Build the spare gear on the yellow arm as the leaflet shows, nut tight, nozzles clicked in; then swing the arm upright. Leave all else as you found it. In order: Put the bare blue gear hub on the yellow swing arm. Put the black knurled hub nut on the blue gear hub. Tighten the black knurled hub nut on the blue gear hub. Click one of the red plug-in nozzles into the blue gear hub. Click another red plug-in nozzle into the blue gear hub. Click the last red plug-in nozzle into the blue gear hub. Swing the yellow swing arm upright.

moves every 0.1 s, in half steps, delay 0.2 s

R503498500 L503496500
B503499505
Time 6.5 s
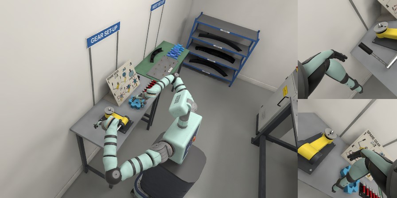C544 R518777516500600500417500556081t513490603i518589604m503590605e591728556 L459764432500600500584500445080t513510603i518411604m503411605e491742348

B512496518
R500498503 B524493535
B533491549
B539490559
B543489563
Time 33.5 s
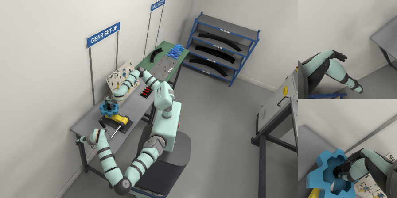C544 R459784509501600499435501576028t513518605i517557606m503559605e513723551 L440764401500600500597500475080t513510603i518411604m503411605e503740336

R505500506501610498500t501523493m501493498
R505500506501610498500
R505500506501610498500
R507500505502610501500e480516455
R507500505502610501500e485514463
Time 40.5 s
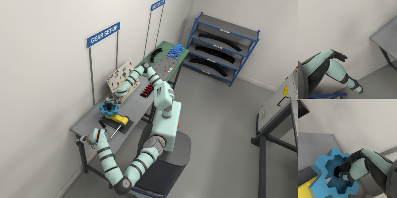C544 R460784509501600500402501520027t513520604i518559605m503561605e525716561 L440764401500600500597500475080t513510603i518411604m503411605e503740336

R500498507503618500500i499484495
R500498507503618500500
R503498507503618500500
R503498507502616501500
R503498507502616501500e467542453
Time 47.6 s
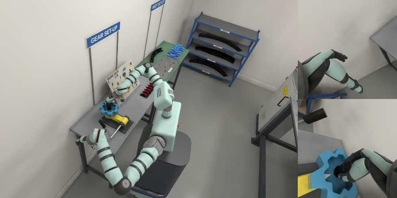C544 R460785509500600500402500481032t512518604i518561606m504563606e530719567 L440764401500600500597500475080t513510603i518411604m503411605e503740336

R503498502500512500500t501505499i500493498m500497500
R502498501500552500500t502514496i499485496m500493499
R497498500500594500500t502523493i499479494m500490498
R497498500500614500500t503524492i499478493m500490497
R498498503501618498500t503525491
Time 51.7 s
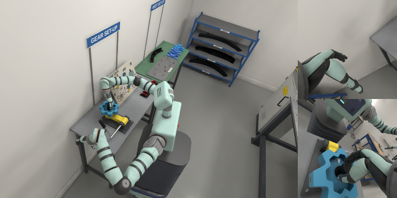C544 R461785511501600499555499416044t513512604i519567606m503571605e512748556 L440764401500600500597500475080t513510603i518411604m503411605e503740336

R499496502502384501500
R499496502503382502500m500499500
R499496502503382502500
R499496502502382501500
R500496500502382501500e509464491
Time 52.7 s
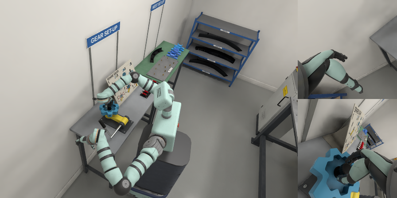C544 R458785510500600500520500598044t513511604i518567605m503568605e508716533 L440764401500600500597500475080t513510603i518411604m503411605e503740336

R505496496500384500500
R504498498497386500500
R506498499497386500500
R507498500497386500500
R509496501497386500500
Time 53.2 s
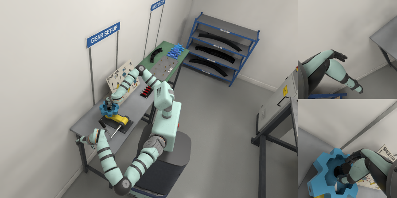C544 R459785509501600500428500569044t513511604i518567605m503568605e517713549 L440764401500600500597500475080t513510603i518411604m503411605e503740336

R508496503497394500500
R504496505497434500500
hold
R499498502497498500500
hold
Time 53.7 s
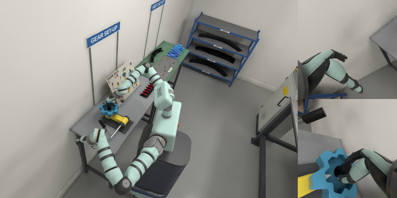C544 R460784509500600501402500481044t513511604i518567605m503568605e530718567 L440764401500600500597500475080t513510603i518411604m503411605e503740336

hold
Rt500503500i500497500m500497500
R503498502500502500500t500505500i500495500m500495500
Rm500495500
R502498501500502500500t500504500i500495500m500495500
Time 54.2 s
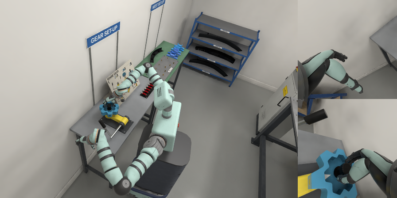C544 R460785509500600500402500480041t513512604i518566605m503566605e530719567 L440764401500600500597500475080t513510603i518411604m503411605e503740336

Rt500504500i500496500m500495500
R503496500500502500500t500504500i500496500m501500500
R504496501500504500500t500504500i500501500m500501500
R504498501500512500500t500499500i501500500m500499500
R502498501501552498500t501508499i500493499m500494499
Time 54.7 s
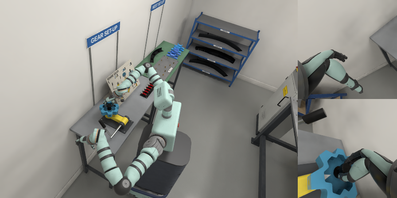C544 R460785509500600500402500482031t513517604i518560605m503562606e530719567 L440764401500600500597500475080t513510603i518411604m503411605e503740336

R499498502501594498500t501518495i499486497m500491498
R496498502500614500500t502526491i499482494m500489496
R498498503502618501500i499483495
R498498506503618500500t502526491i499483495m501489497
R498498506503618500500
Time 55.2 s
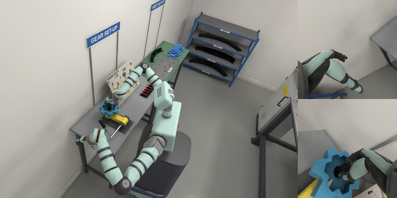C544 R459785509501600499414501551027t513520604i518558605m503561605e519714552 L440764401500600500597500475080t513510603i518411604m503411605e503740336

R500498507503618500500
R501498508503618500500
R504498508503616500500
R504498508502616501500
R504498508502616501500e474544467 Le496504499
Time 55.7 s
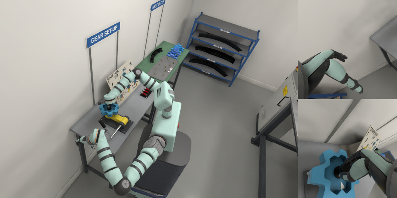C544 R458785510501600499499501600026t512520604i518557605m504560606e509715535 L440764401500600500597500475080t513510603i518411604m503411605e503740336

R507498507503614500500
R508498506501614498500
R508498506500614500500
R509500504500614500500
R510500502500616500500t505526491m500489496
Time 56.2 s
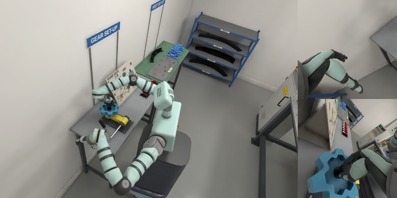C544 R459785511501600500590499544026t511520604i518557605m504561606e503725528 L440764401500600500597500475080t513510603i518411604m503411605e503740336

R509500501500616500500e521570588
R509500501500616500500e536580598
R507500500500616500500e546582595
R506500499500616500500
R506498499499618502500
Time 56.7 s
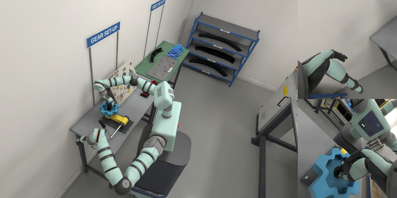C544 R460785511501600500580500439026t512520604i518557605m503560606e507741548 L440764401500600500597500475080t513510603i518411604m503411605e503740336

R506498499498618503500
R504498498498616503500e562562551
R501498498499608502500
R503496500498568503500
hold
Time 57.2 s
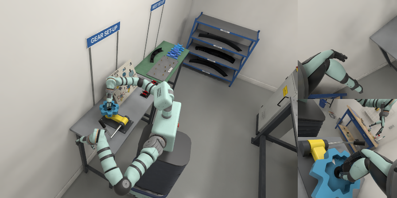C544 R461785510501600501480501402026t512520604i518557605m503561606e523760567 L440764401500600500597500475080t513510603i518411604m503411605e503740336

hold
R502496501500500503500
hold
R503496502
Rt503517495i499489497m500492498
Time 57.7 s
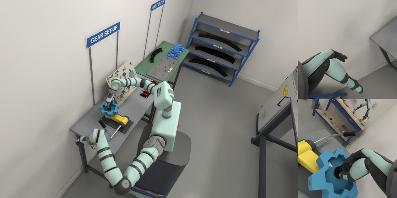C544 R461785509501600499451500413026t513521604i518557605m503561606e527763570 L440764401500600500597500475080t513510603i518411604m503411605e503740336

Rt501506499i500496499m500497499
R502496504499496502500t500499500i500501500m500501500
R503498502500494500500t500499500i500501500m500501500
R503498502502486501500t500498500i500501500m500501500
R502498504502448501500t500498500i500501500m500502500
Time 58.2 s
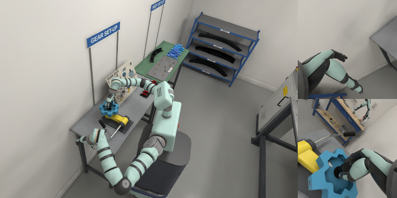C544 R461785510501600499453500412030t513519604i518560606m503563606e527763570 L440764401500600500597500475080t513510603i518411604m503411605e503740336

R504498505500406500500t500493500i500504500m500505500
R501498506500388500500t500493500i500507499m501508499
R499496504499384502500m501505499
R500496503499384502500i500503500m500500499
R500496503500384500500m500497500
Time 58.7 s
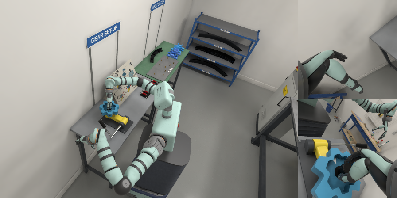C544 R461785511501600500513500401040t513514604i518564605m503568606e519756564 L440764401500600500597500475080t513510603i518411604m503411605e503740336

R500494503502384501500
R499494502502384501500
R499494502502384501500
R499494502503384502500
R499496502503384502500
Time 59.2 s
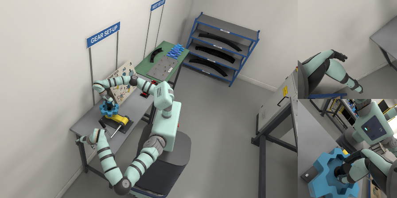C544 R460785511501600498594499467044t513511604i518567605m504567605e505736540 L440764401500600500597500475080t513510603i518411604m503411605e503740336

R499498502502382501500
R500498500502382501500
R501498498502384501500e515466510
R501496498500384503500
R502496497499384502500
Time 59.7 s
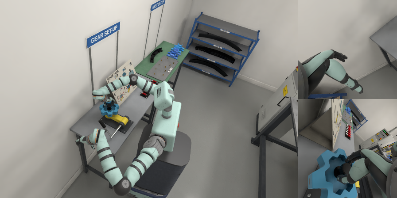C544 R459785511501600499563500578044t513511604i518567605m504567605e505720529 L440764401500600500597500475080t513510603i518411604m503411605e503740336

R503496495499386502500
R505496496499386502500e533484562
R505498496499386502500
R504498498499386502500
R507498500497386500500
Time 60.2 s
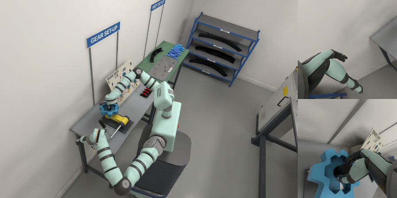C544 R459785509501600500468500595044t513511604i518567605m504567605e512713540 L440764401500600500597500475080t513510603i518411604m503411605e503741336

R507498500497386500500
R509496501497386500500
R508496503497394500500
R502496504497436500500
R499498504497480500500
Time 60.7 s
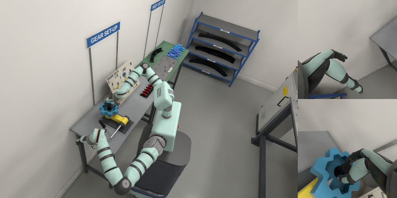C544 R460785508501600501401501513044t513511604i518567605m504567605e526716562 L440764401500600500597500475080t513510603i518411604m503411605e503741336

hold
hold
hold
hold
Rt500505500i500495500m500495500
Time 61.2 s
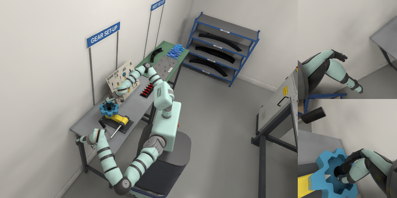C544 R460785509500600500401500484044t513511604i518567605m504567605e530719567 L440764401500600500597500475080t513510603i518411604m503411605e503741336

hold
R502496501500502500500t500505500i500495500m500495500
Rt500504500i500494500m500495500
R504498501t500504500i500495500m500495500
R504498501500502500500t500504500i500494500m500500499
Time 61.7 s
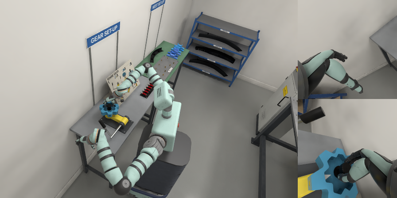C544 R460785509501600500401500485034t513516604i518562605m504562605e530719567 L440764401500600500597500475080t513510603i518411604m503411605e503741336

R504498501500504500500t500504500i500499500
R504498501500512500500t501507499i499494499m500496499
R502498501500550500500t502522494i499484495m500490498
R499498502500588500500t504530488i499477492m500486496
R497498500500606500500t504533486i499475490m500485495
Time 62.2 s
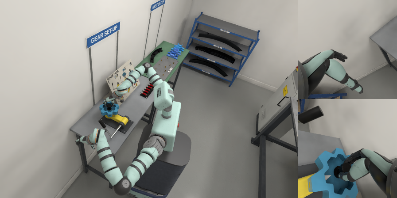C544 R460785509501600500400501495029t513520605i518560606m504562605e527718564 L440764401500600500597500475080t513510603i518411604m503411605e503741336

R498498503501612498500t504536483i498474489m500484495
R499498504503612500500t505537481m501484494
R498500506503610500500t505538481
R500498507503610500500
R501498508502610501500
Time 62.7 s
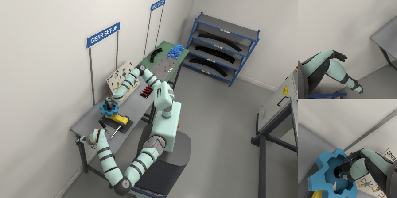C544 R459785509501600499443501582025t512521604i522555605m503560605e513713544 L440764401500600500597500475080t513510603i518411604m503411605e503741336

R503500509502608501500
R504500508501608498500
R506500509501608498500
R507498507502608501500t507538480e478544475
R507500507502608501500
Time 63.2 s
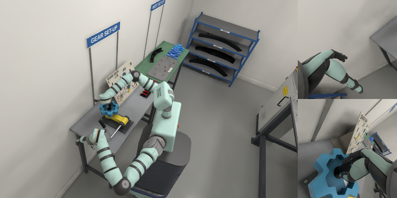C544 R458785510501600499544500590024t511521604i522554604m504560605e505719529 L440764401500600500597500475080t513510603i518411604m503411605e503741336

R508500506500608500500
R509498504500608500500
R509500504500608500500t508537481m500483494
R510500502500608500500
R510500500500608500500t508533484i495480491m501484494e522568584
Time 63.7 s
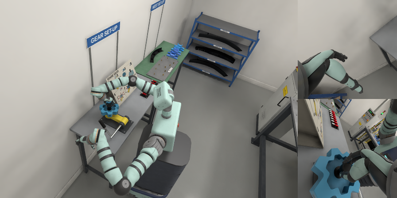C544 R459785511500600500600500507023t512522604i522554604m504561605e503731533 L440764401500600500597500475080t513510603i518411604m503411605e503740336

R508500499499608502500t507537481i495478490m501483494
R506500499499606502500m501484494
R501498498499596502500
R495498497499582502500t503536482
R491498496498566503500
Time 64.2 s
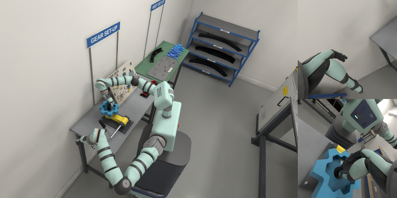C544 R461785511501600501558500419022t516523604i518555605m503560605e512749556 L441764401500600500597500475080t513510603i518411604m503411605e503740336

R488498499498552503500
R487498501499542502500
R486498500500534503500
R484498501499520504500t502535482m501485494
hold
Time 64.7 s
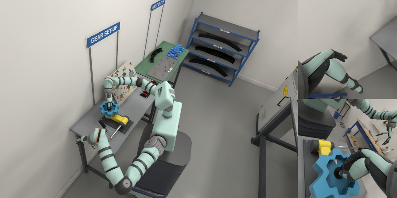C544 R461785510502600500512499401022t515523604i518555605m503560605e518756563 L441763401500600500597500475080t513510603i518411604m503411605e503741336

hold
hold
R483498503502514504500
R482498502502526504500
R481498503501520506500
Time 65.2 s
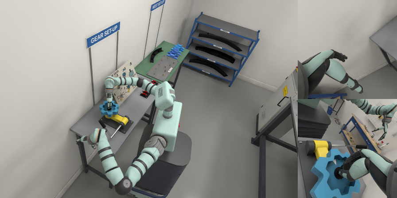C544 R462785510502600499503499400021t517524603i518555605m504561605e519757564 L441763401500600500597500475080t513510603i518411604m503411605e503741336

hold
hold
R489498502t501526489i499482493m500488496
R498498503t500509497i499494498m500496499
R499498502t501499500i500501500m500501500e507508505
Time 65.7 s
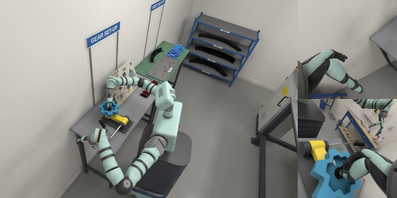C544 R462785510502600499493499400021t515524603i518554605m504561605e522759566 L441763401500600500597500475080t513510603i518411604m503411605e503741336

R502498501502502504500t501498500i499502500
Rt500498500i499502500m500501500
R502494501t500498500i499502500m500502500
R502480501t499493500i499506500m500505500
R503466502t498491501i499509500m500508500
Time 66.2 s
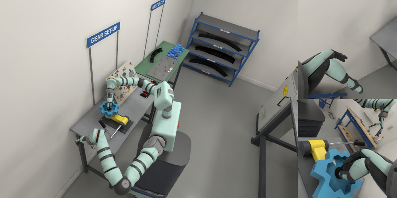C544 R462785510501600500491500400027t515521603i518558605m504564606e523760567 L440764401500600500597500475080t513510603i518411604m503411605e503741336

R510456510500494500500m499504500
R520454524500486500500i500504500m499500499
R539472549499472502500t499498500m499497499
R556492573500458500500m500496500
R571502591500448500500
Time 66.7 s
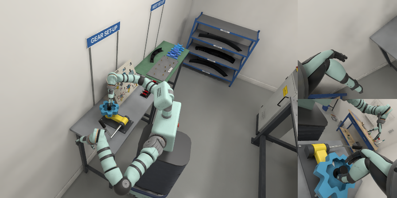C544 R466776516500600499503499400042t514513604i518566605m503569605e525753570 L440764401500600500597500475080t513510603i518411604m503411605e503740336

R578504598500444500500
R578506601501442498500
R577506600501440498500
R578506598501440498500
R578508598503442500500
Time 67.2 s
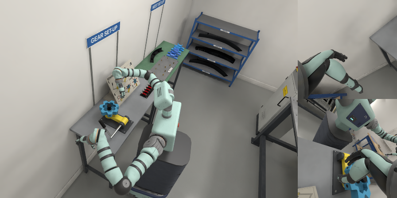C544 R486777543499600499552499415041t513512604i518566605m504566605e540744580 L440764401500600500597500475080t513510603i518411604m503411605e503740336

R578510598503442500500
R579510599501440498500
R578512601502440497500
R578514601504442498500
R578516598503442500500
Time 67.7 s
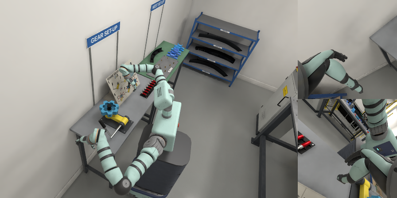C544 R504780567499600499587500450041t513512604i518566605m504566605e553733584 L440764401500600500597500475080t513510603i518411604m503411605e503741336

R578516598501440498500
R579516599501440498500
R579518599503442500500
R578520598503442500500
R578520598503442500500
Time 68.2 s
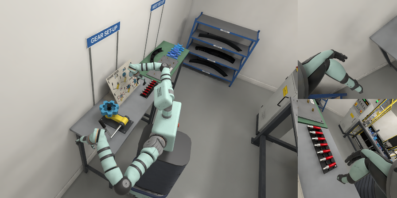C544 R527786598500600498600501508041t513512604i518566605m504566605e574726585 L440764401500600500597500475080t513510603i518411604m503411605e503741336

R578522598503442500500
R575522599503440500500
R576524597503440500500
R576524597504442501500
R576524597503444502500
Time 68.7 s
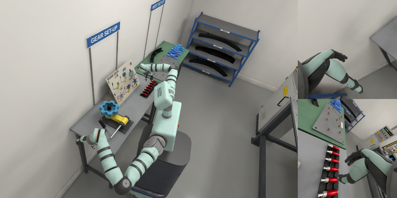C544 R545792622500600498584501555041t513512604i518566605m504566605e590727584 L440764401500600500597500475080t513510603i518411604m503411605e503741336

R574526593502444501500e549508483
R561536574502454501500e530514492
R542546551503468502500e508508499
R525544527504482501500e492500504
R509534509e484498506
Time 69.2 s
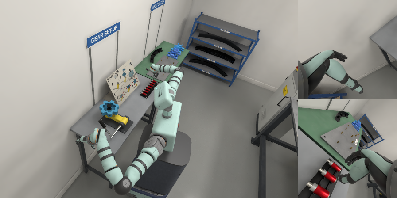C544 R564803647500600498548501588041t513512604i518566605m504566605e603729580 L440764401500600500597500475080t513510603i518411604m503411605e503741336

R502516501
hold
hold
hold
hold
